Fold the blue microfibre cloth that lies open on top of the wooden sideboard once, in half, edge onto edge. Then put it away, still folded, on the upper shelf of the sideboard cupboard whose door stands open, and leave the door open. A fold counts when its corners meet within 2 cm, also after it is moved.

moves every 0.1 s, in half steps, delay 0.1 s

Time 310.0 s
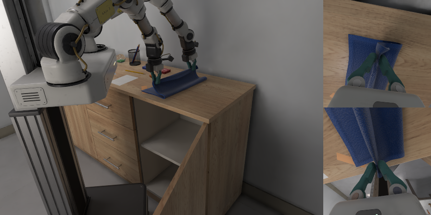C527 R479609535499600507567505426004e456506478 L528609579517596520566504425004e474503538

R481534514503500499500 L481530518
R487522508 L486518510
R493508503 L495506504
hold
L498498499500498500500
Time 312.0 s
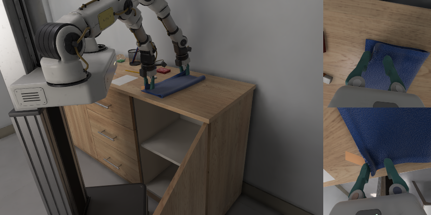C527 R471614544495599512566512426035e455511481 L520614588513596525567510426033e474505541

R498460499504500501508 L497460498505500503508
R514460485502500497500 L509460479503500499500
R534468470502500494508 L524468460498500496508
R556486455503500488500 L538486442498500496500
R567502449504502486506 L547502428498500496506
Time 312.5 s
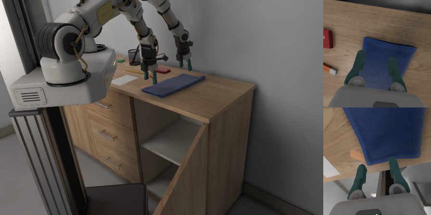C527 R477606540499599516567513427052e457502476 L524606581513596526567511426052e474499534

R567510446504502486500 L546510427501500496500
R558512452506502487500 L538512434
R542510465505502489500 L527510451499500497500
R526504479 L515506469
R512500489 L507500486
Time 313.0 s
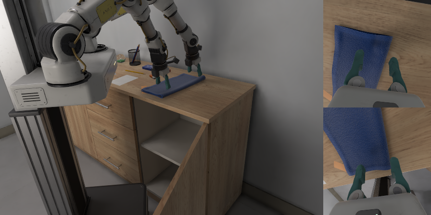C527 R490609530508598520566510426058e461500472 L533609568515595526567510426058e478503526

R503500495501500498503 L501498496501500498503
L498498499501500498503
L497498498500500500503
L497498498500500500503
L498498499500500500503
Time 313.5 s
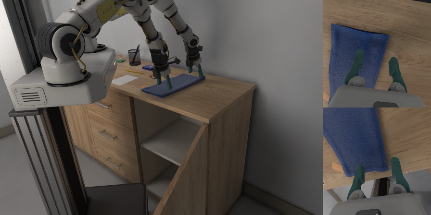C527 R491609529509598520566509426061e461500472 L534609567516595526567509426059e478503525

hold
hold
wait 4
R497512498 L498512499
R496528499 L497528501499502502500
R497538501 L496536502
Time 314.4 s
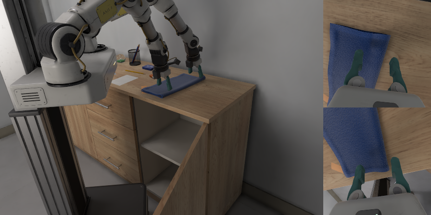C527 R491612529509598520566509426061e461502473 L534612567515595526566509426061e479505526

R497536501 L496534502497500501500
R496528499500500500500 L497528501497500501500
R494522498 L496522499
R496514499 L497512498
R498508499500500500487 L498506499500500500487
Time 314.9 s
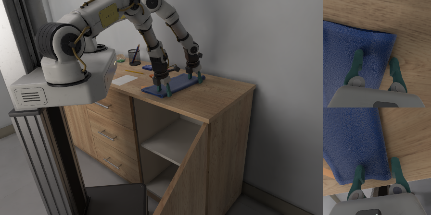C527 R491619530508598520566509426061e462508475 L533619568514596524566509426061e480510528

R498502499
R497500501502500501475 L497500501502500501475
R493500503 L493498503
R490500508503500502490 L490500508503500502490
R489500510503500502490 L489500510502500504490
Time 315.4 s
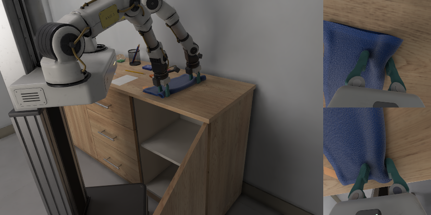C527 R490619530508598520566510426036e462509475 L533619568514596525566510426034e480511528

R489500510503500502490 L489500510502500504490
R488502511504500505490 L489500510505500503490
R487502513507500507490 L489500510507500504490
R487504513509500508490 L490502508507500507492
R488506511509500508490 L489502510507500507493
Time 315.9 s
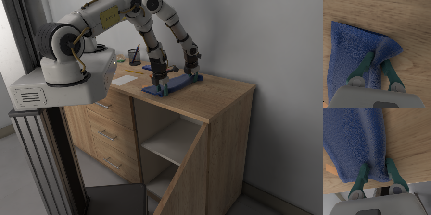C527 R488619532504597524565516426038e464509474 L530620571509595530565517426008e481512526

R487508513510500507500 L492502509507500504497
R488510511510500507500 L493504507507500504500
R489510510507498507490 L495504504
R490510508506498506490 L495504504502500504500
R490510508505500503490
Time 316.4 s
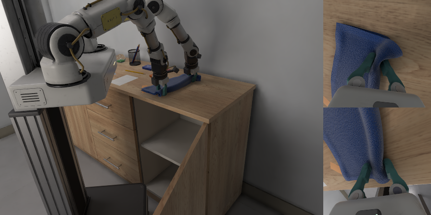C527 R487619533501596529565521427029e466510472 L529620572506594534565522427007e482514524

R489510510503500502490
R493508507502500501490
R493508507502498504490
R497506505503500502494
R498506503502500501494
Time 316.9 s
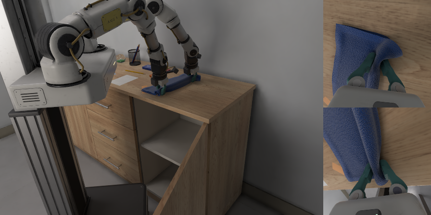C527 R486620534499596529565523427009e467511472 L529620573505594534564523427007e482514524

hold
R497504501
hold
R497502501 L497502501
R496494499 L493492503500498500500
R493480500500498500500 L489480505
R488456500500496500500 L481458507499496497500
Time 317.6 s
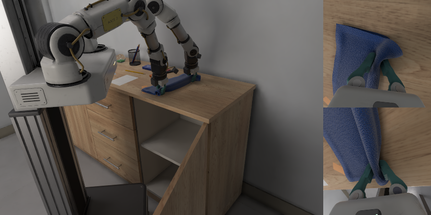C527 R486620535499595530565523427008e467511472 L528619573505594534565523427007e482513524

R482436498500494500500 L471434507501492496500
R478420493499490497500 L460418507501488496500
R473414487499484497500 L452412507502484494500
R471416479497480498500 L442414505502480494500
R474424471494476498500 L434422502501476491500
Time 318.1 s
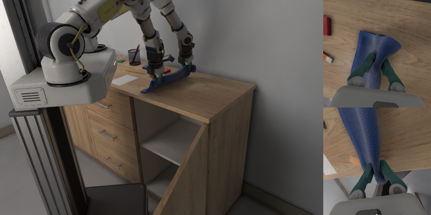C527 R481603534498596529571522433008e463497467 L521603575506594534571520433006e476497522

R478434457493472496500 L432434491502474489500
R485444442493468496500 L431444478502470489500
R495460425493466496500 L435460460505466489500
R506474411494464494500 L438472445506462487500
R513484401494460494500 L440480432508460488500
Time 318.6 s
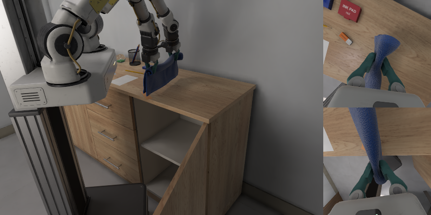C527 R477587522496597524586516451008e460483456 L504588572506592538587514452006e464481513

R518488397493458493500 L440484424509458487500
R519490398494458491500 L440488417509458487500
R520490401494460491500 L438488416510458488500
R519488405496460492500 L437488413512458489500
R519488409497460491500 L440488413514458490500
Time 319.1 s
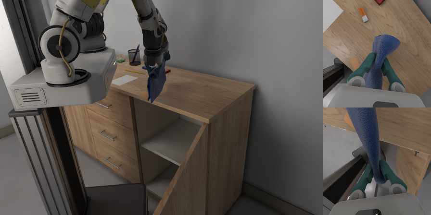C527 R482584494495598517599507487008e459474437 L487584550502588547599504490006e450479484

R520490415497460491500 L441488411513458492500
R519490419497462491500 L441488411513458492500
R519490424498464492500 L444490410514460493500
R517490430499464490500 L444490410513462494500
R513492439499468490500 L451492418512464496500
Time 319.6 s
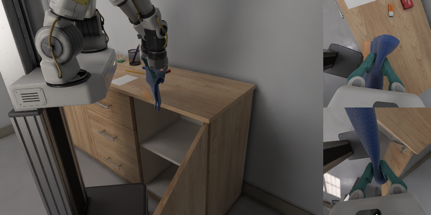C527 R487581472498599514598499521007e455470425 L472581527490582556597495525006e428485464

R511492450500472493500 L458492429509468497500
R509494465501480496500 L469494449507476497500
R505496477499488497500 L479496467504486498500
R501498491498494499500 L488498485502492501500
hold
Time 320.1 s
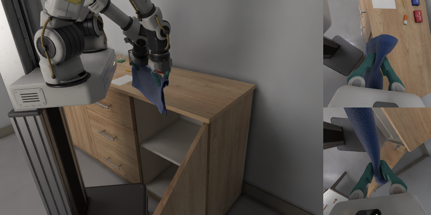C527 R490580462500599515592494538007e452469420 L464580513481579558590490543006e418488460

R499498502
hold
hold
hold
L499500502
